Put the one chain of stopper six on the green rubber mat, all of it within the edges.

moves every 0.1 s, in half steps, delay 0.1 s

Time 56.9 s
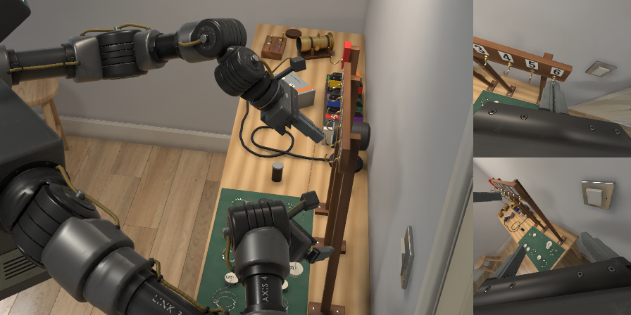C536 R539731522549554568569524431110e516707416 L548718577578563497496501400002e446695611

L477538573499490502500
L478550580499488502500
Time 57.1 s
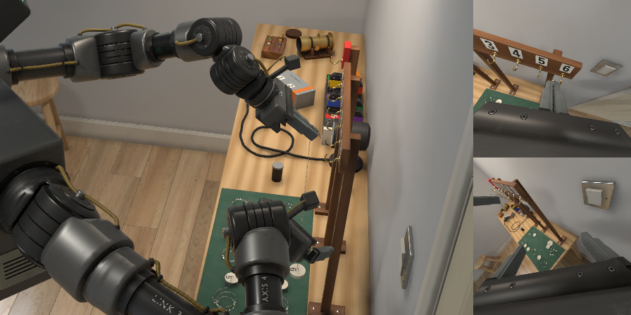C536 R539731522549554568569524431110e516707416 L546720583577564499498500400002e444697615

L480554582499486502500
L478556580499486502500
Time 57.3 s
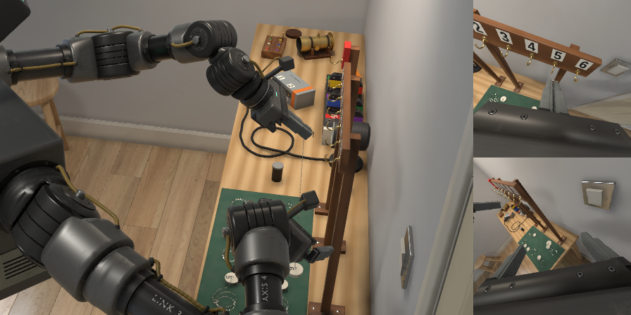C536 R539731522549554568569524431110e516707416 L544725591577564502502500400002e442700620

L478556580499486502500
L478556580501488503500
